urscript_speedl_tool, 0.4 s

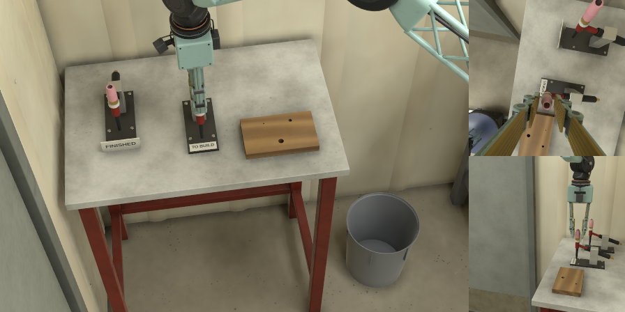R -132 1416 1269, 0 100 0, -17 0 99, 36. Camera 1593, -2 79 61, 100 3 0

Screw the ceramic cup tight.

speedl(in_tool([-0.006, -0.008, -0.128, 0.01, 0.12, 0.00]), a=5)
rq_move(154)
